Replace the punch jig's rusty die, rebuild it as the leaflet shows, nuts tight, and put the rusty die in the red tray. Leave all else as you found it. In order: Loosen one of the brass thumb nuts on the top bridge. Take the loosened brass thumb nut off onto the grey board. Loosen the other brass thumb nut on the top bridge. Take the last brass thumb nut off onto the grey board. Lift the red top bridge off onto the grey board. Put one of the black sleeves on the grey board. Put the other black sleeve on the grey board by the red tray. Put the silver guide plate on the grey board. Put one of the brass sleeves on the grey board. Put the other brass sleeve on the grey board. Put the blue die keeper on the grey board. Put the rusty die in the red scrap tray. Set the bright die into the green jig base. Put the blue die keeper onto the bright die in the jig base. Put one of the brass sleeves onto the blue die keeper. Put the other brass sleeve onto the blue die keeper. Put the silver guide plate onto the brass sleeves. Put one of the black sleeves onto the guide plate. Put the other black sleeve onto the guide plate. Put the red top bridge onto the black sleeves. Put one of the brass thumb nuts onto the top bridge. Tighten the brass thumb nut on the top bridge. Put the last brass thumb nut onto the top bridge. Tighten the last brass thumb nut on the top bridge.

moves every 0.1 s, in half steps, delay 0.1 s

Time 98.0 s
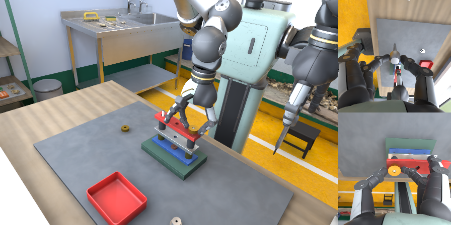C534 R527594374500600500434500575030t500475645i523579645m500522647r477588641e505502446 L574563346500600500433500426020t500521645i523422645m500483646r477422645e640484385

R500498504500614500500i500514492r500510493
R500498502500612500500i500514492r500509493e495524486
R502500504500614502500i500511492r500508494e502512492
R502498504500614502500i500509493r500506495e506504494
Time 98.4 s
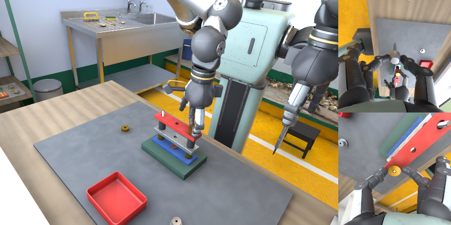C534 R527594374500600500523500597031t500475645i523596635m500524647r477599632e503507444 L574563346500600500433500426020t500521645i523422645m500483646r477422645e640484385

R502498504500614500500i500507494r500504496e504506494
R500498502500616500500i500505496r500502498e504504498
R498500502500616500500r500502498e504504498
R498498504500612500500e504500498
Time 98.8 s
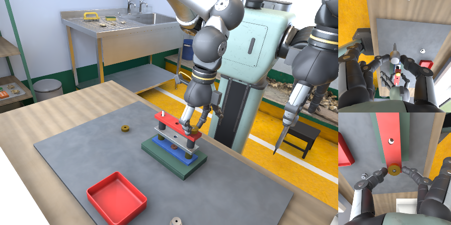C534 R527594374500600500583500555031t500475645i523602630m500524647r477599632e503507444 L574563346500600500433500426020t500521645i523422645m500483646r477422645e640484385

R500498504500614500500r500504496e504498500
R500498504500612500500e504502498
R500498502500614500500e504506496
R500498502500614500500e504504496
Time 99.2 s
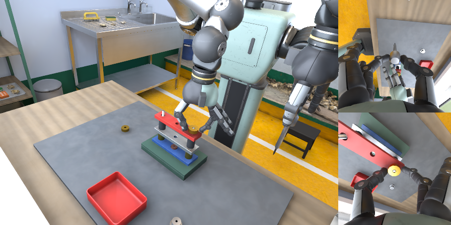C534 R527594374500600500597500474031t500475645i523602629m500524647r477599632e503507444 L574563346500600500433500426020t500521645i523422645m500483646r477422645e640484385

R500498504500614502500e502506496
R498498504498614502500e502504496
R498498502498614500500e502498500
R498498504500614500500e504500498
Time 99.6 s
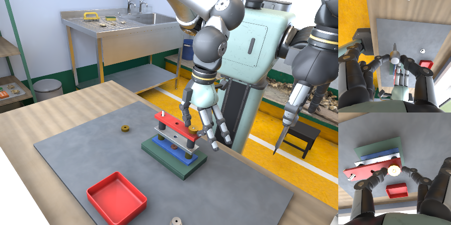C534 R527594374500600500544500410031t500475645i523602629m500524647r477599632e503507444 L574563346500600500433500426020t500521645i523422645m500483646r477422645e640484385

R500498504500614500500e502506496
R500500504500614500500
R498498504498612500500e496512494
R498498502498584500500
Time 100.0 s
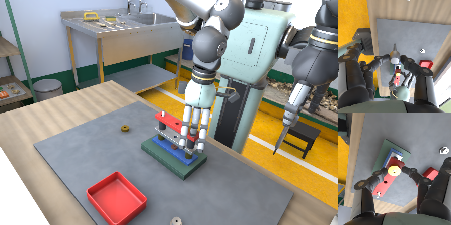C534 R527594374500600500461500408031t500475645i523602629m500524647r477599632e502508444 L574563346500600500433500426020t500521645i523422645m500483646r477422645e640484385

R500498504500538500500
hold
hold
Rm500499500r500503497
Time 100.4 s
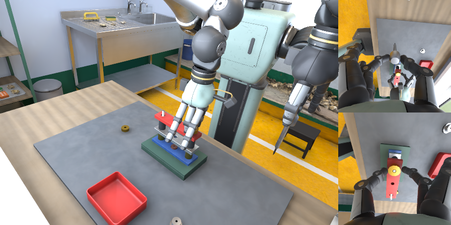C534 R527594374500600500446500416031t500475645i523602629m500524647r477599632e502509443 L574563346500600500433500426020t500521645i523422645m500483646r477422645e640484385

Rt500503500m500495500
R498498504500496500500t500505500m500494500
R498498504500494500500m500494500
R500498502498488500500t500499500m500497500
R500498502498448500500t500503499m500494498e512486501
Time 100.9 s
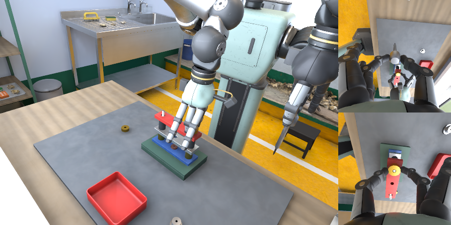C534 R527594374500600500449500414025t500477645i523602629m500520647r477598633e502509444 L574563346500600500433500426020t500521645i523422645m500483646r477422645e640484385

R500498504500404500500t500506498i500497502m500490496r500501499
R500498504500386500500t500510497i500494505m500487495r500497502
R500498504500382500500i500494505r500495504e522472507
R500498504500382498500i500494505m500487495r500495504
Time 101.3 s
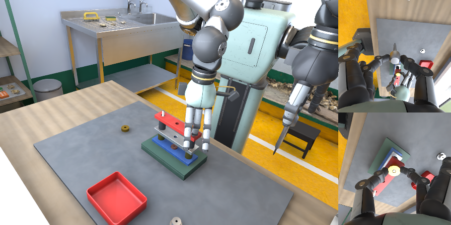C534 R527594374500600500527500404023t500477645i523598633m500518647r477593637e506503445 L574563346500600500433500426020t500521645i523422645m500483646r477422645e640484385

R500498504500382498500i500494505r500497502
R500498504500380500500t500509497i500493505r500498501e529474508
R498498504500382500500i500493505r500498501
R498498504500380500500r500497502
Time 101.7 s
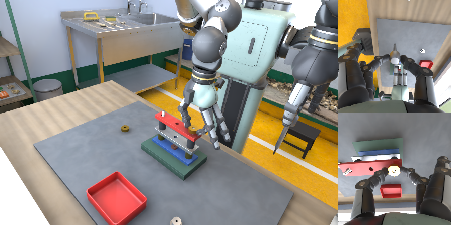C534 R528594374500600500587500451023t500478645i523591638m500519646r477590639e511497448 L574563346500600500433500426020t500521645i523422645m500483646r477422645e640484385

R498498504500382498500i500496503r500495503e531478508
R498498504500384498500
R498498504500386500500i500499500
R498498504500386500500i500501499r500498501e514494501
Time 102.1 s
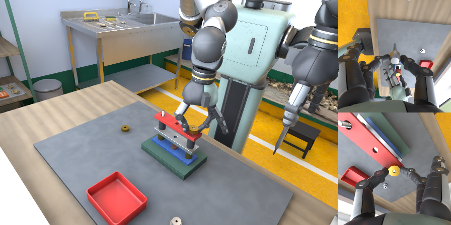C534 R528593374500600500589500545023t500478644i523587641m500519646r477585642e517492450 L574563346500600500433500426020t500521645i523422645m500483646r477422645e640484385

R500498504500386498500e504500498
R498498504500388498500r500498501e500502498
R498498504498386500500e502502498
R500498504498388500500e502504498
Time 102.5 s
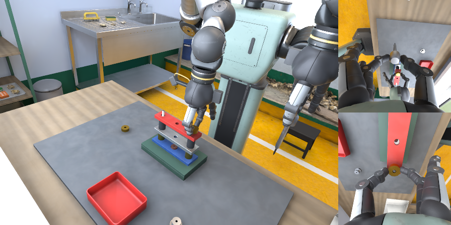C534 R527593374500600500535500594023t500478644i523584643m500519646r477584643e517491450 L574563346500600500433500426020t500521645i523422645m500483646r477422645e640484385

R500498504500388498500r500498501e502504496
R498498502500388498500e500504494
R498498502500386500500e502504494
R500498504500386500500e500506496
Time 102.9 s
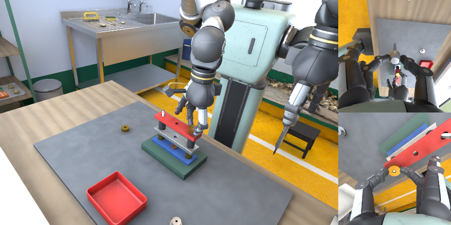C534 R527593374500600500454500589023t500478644i523584643m500519646r477582644e517491450 L574563346500600500433500426020t500521645i523422645m500483646r477422645e640484385

R500498504500386500500e502506496
R498498502500386498500e500504496
R500498502500386498500e502504496
R500498504500384500500e500504496
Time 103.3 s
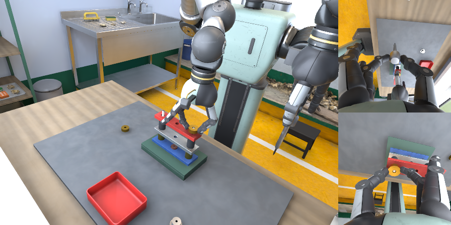C534 R527593374500600500403500524023t500478644i523584643m500519646r477582644e518491450 L574563346500600500433500426020t500521645i523422645m500483646r477422645e640484385

R500498504498386500500
R500500502500400498500
R500498504500440500500
hold
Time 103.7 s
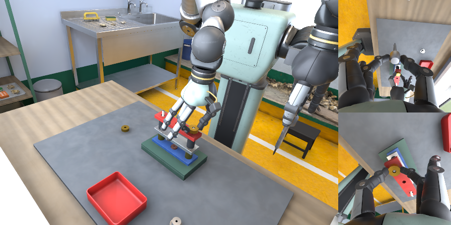C534 R527593374500600500413500450023t500478644i523584643m500519646r477582644e520490451 L574563346500600500433500426020t500521645i523422645m500483646r477422645e640484385

hold
R498500504500504498500t500508498m500488496r500499500e488510495
R500498504500512500500t500503499i500502499m500494498e479516491
R500498502500552500500t500499500i500501500m500500501r500501500e457532484
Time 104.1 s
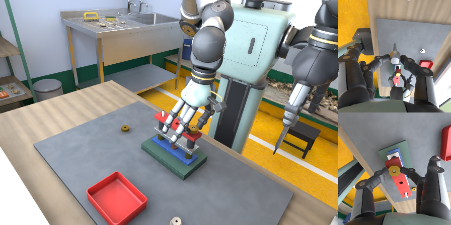C534 R527593374500600500414500449023t500478645i523584643m500519646r477581644e518491450 L574563346500600500433500426020t500521645i523422645m500483646r477422645e640484385

R500498504500594500500m500501500r500501500e447544481
R498498504500616500500t500499500
R498498504500620502500t500499500i500499500m500500499
R500498504500618502500t500498500i500503498m500503499r500503498
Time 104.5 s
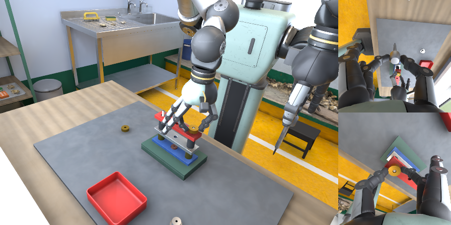C534 R527593374500600500401500516027t500476645i523585643m500521647r477582644e509498447 L574563346500600500433500426020t500521645i523422645m500483646r477422645e640484385

R500498504500620502500t500498500i500502499
R500498504500616500500i500504498
R500498504500614500500t500499500i500508495m500501500r500509494e487524489
R500498502500616502500t500501500i500508494r500513492
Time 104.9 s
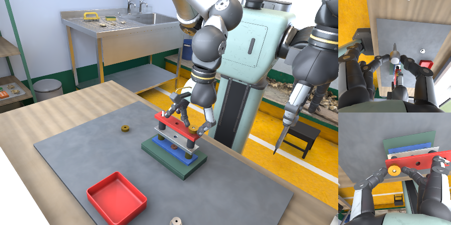C534 R527593374500600500459500591032t500474645i523589640m500524646r477586641e504504445 L574563346500600500433500426020t500521645i523422645m500483646r477422645e640484385

R502498502500618502500t500501500i500512491r500513491
R502500504500618500500i500509493r500511492e496516492
R500498504500614500500e504498500
R498498504500614502500r500504496e506500498
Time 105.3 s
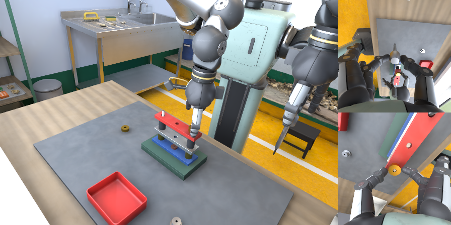C534 R527593374500600500543500590031t500475645i523598633m500524646r477600631e503506444 L574563346500600500433500426020t500521645i523422645m500483646r477422645e640484385

R500498504500614502500i500504496r500502498e506502496
R500498502500616500500e504502498
R500498502498612500500i500503497e502504498
R500498502498614500500i500503498e502504496
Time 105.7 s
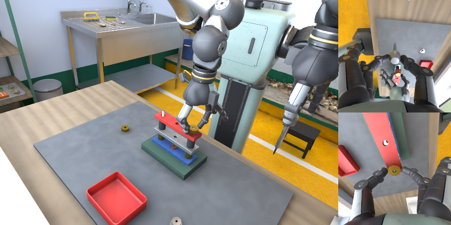C534 R527593374500600500596500527031t500475645i523599632m500524646r477602629e503507444 L574563346500600500433500426020t500521645i523422645m500483646r477422645e640484385

R500498504500616500500e506498498
R500498504500612500500i500504497e504502496
R500498504500614500500i500502498e502506496
R498500502500614500500e504504496
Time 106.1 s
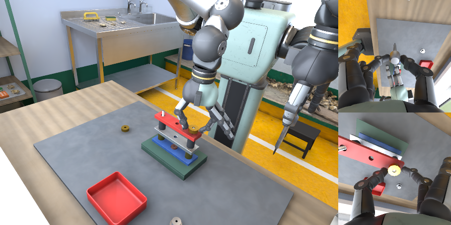C534 R528593374500600500589500455031t500475645i523603629m500524646r477602629e503507444 L574563346500600500433500426020t500521645i523422645m500483646r477422645e640484385

R498500502500614500500e502506496
R500498504500616502500i500502498e502504498 Lt500487495m500518493
R498498504500614502500e504500500
R500498504498614500500
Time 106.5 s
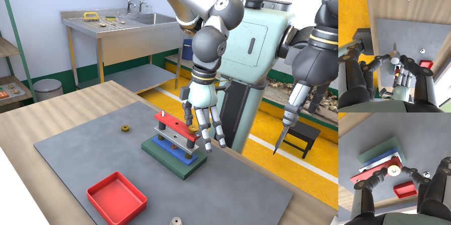C534 R527593374500600500524500403031t500475645i523600631m500524646r477602629e504507444 L574563346500600500433500426020t500521645i523422645m500483646r477422645e640484385

R500498504498616500500e494514494
R498498504500602500500e500508496
R498498502500562500500
hold
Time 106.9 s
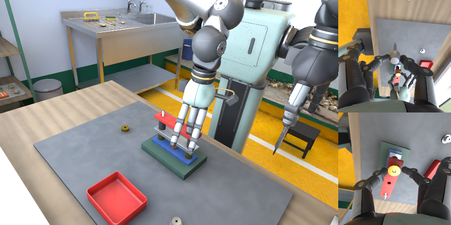C534 R527593374500600500447500415031t500475645i523601631m500524646r477602629e502509443 L574563346500600500433500426020t500520644i523422645m500482646r477422645e640484385

R500498504
hold
Rt500502500i500502498m500499500
R500498504500498500500t500505500m500496500
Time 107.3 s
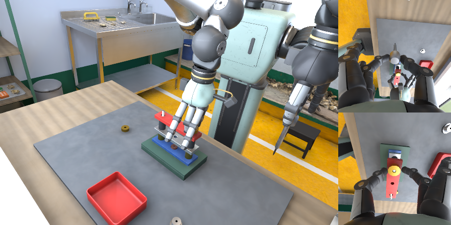C534 R527593374500600500447500415031t500475645i523601631m500524646r477602629e502509444 L574563346500600500433500426020t500520644i523422645m500482646r477422645e640484385

R500498504500496500500
R500500504500496500500t500500501m500496500
R498500504500484500500t500501500m500501500
R498500504500442500500t500504499i500502498m500496499r500499501e512484503
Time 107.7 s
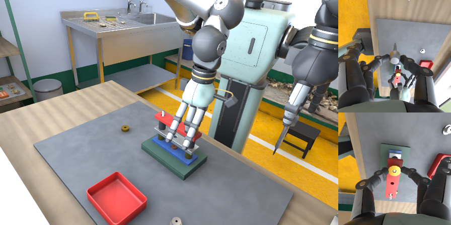C534 R527593374500600500452500412027t500477645i523600632m500521646r477602629e502508444 L574563346500600500433500426020t500520644i523422645m500482646r477422645e640484385

R500498502500402500500t500508497i500499501m500491497r500494505
R500496504500384500500t500510497i500496504m500487496
R500498504500382498500i500494505r500494505e521474509
R500498504500380498500i500493505r500494505
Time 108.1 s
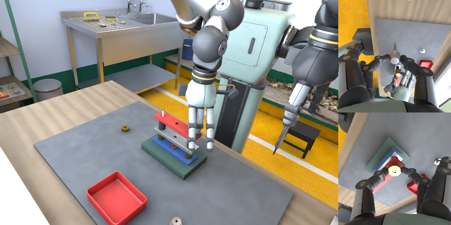C534 R527593374500600500539500408025t500478645i523595635m500520646r477596634e506502446 L574563346500600500433500426020t500520644i523422645m500482646r477422645e640484385

R500498504500380500500i500493505r500493505
R500498504500382500500m500488496r500493505e527474509
R500498504500382498500t500509497i500495503r500494504
R500498504500380498500i500496503r500494504
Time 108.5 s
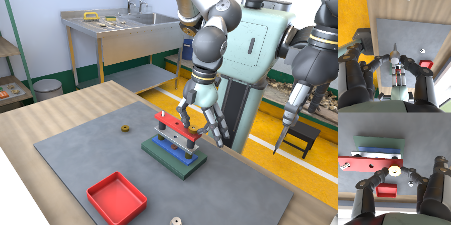C534 R527593374500600500593500463025t500478645i523589640m500520646r477590639e511496448 L574563346500600500433500426020t500520644i523422645m500482646r477422645e640484385

R500498504500382498500e531478508
R500498504500386498500i500497502
R500498504500386500500i500501499
R500498504500388500500e512496501
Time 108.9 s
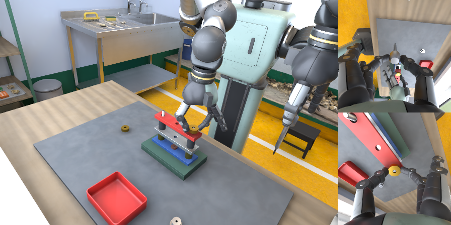C534 R527593374500600500588500547025t500478645i523586642m500520646r477585642e517491450 L574563346500600500433500426020t500520644i523422645m500482646r477422645e640484385

R500498506500388498500i500501499e502502500
R500498504500386498500i500498501e498504498
R500498504500386498500i500496502e500502498
R500498504500386498500e498504496
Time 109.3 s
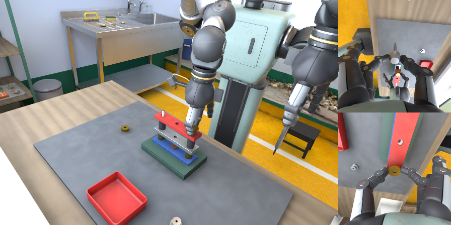C534 R527593374500600500523500597025t500478645i523586642m500520646r477585642e518491450 L574563346500600500433500426020t500520644i523422645m500482646r477422645e640484385

R500498504500386500500i500496502e500504496
R498498504498386500500e502504498
R498498504500386500500i500496502e502504498
R498498504500388500500e500504496
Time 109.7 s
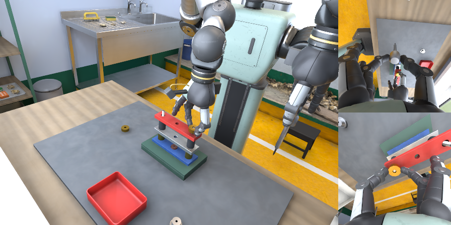C534 R527593374500600500442500582025t500478645i523582644m500520646r477585642e518491450 L574563346500600500433500426020t500520644i523422645m500482646r477422645e640484385

R498498504500388498500e500504496
R498498504500388498500e500504496
R498498504500386500500e502504496
R498498504500386500500e500506496
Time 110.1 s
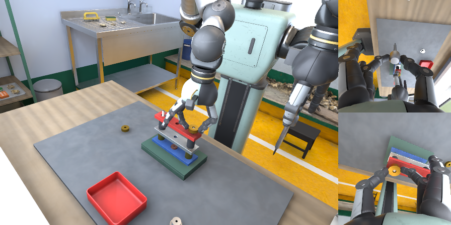C534 R527593374500600500400500500025t500478645i523580644m500520646r477585642e518491450 L574563346500600500433500426020t500520644i523422645m500482646r477422645e640484385

R498498504500384500500
R498498504500404498500
R498498504500450500500
R498498504500484500500
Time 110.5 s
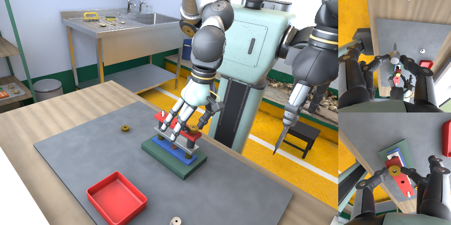C534 R527593374500600500414500448025t500478645i523580644m500520646r477585642e520490451 L574563346500600500433500426020t500520644i523422645m500482646r477422645e640484385

hold
hold
R498498504498502500500t500506498i500499500m500493498e490508495
R498498504498504500500t500501500i500499500m500499500e488510493
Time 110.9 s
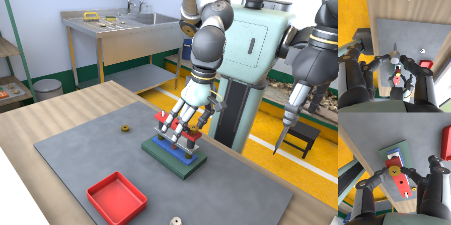C534 R527593374500600500414500448025t500478645i523579645m500520646r477585642e520490451 L574563346500600500433500426020t500520644i523422645m500482646r477422645e640484385

R498498504500506500500t500499500i500501500m500501500e490510493
R500498502500512500500i500501500e487512491
R500500502500550500500t500499500m500501500e463530484 Lm500519492
R500498502500590500500t500499500m500501500
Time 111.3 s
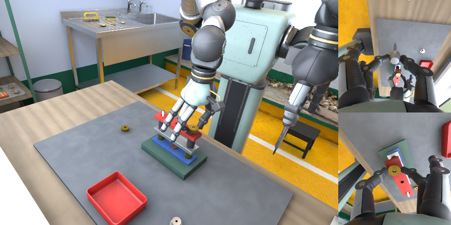C534 R527593374500600500404500473028t500476645i523580645m500522646r477585642e515493449 L574563346500600500433500426020t500520644i523422645m500482646r477422645e640484385

R498498504500608500500m500501500e465536484
R500498504500614502500t500499500i500501499r500501499
R500498504500614502500t500499500
R500498504500614502500
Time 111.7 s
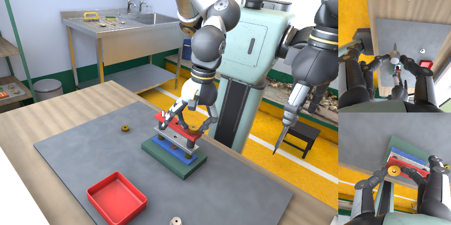C534 R527593374500600500416500554030t500475645i523581644m500522646r477585642e508499447 L574563346500600500433500426020t500520644i523422645m500482646r477422645e640484385

R500498504500616500500i500509495r500507496
R500498504500614500500i500514492m500501500r500512492e487524489
R500498504500614502500i500513492r500511492
R502498504500612502500i500512491e498514492
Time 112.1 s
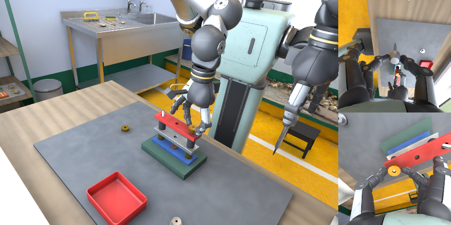C534 R527593374500600500475500597031t500475645i523592637m500523646r477595635e504505445 L574563346500600500433500426020t500520644i523422645m500482646r477422645e640484385

R500498502500614502500i500509493r500504497e502506496
R500498502500614500500i500507494r500504496e502506496
R500500504500614500500e502504498
R500500504500616502500i500501499r500504497e504504498
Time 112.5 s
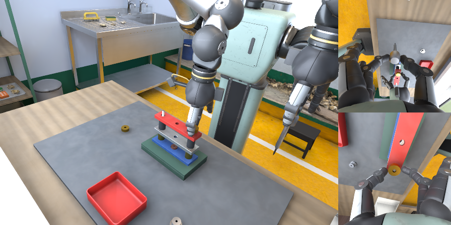C534 R527593374500600500566500575031t500475645i523599632m500523646r477596635e504505445 L574563346500600500433500426020t500520644i523422645m500482646r477422645e640484385

R500498502500614502500r500503497e504502498
R500498502498612500500i500503498e504502496
R500498504498612500500i500504496r500504497e502504496
R500498504500612500500i500503497e502506496
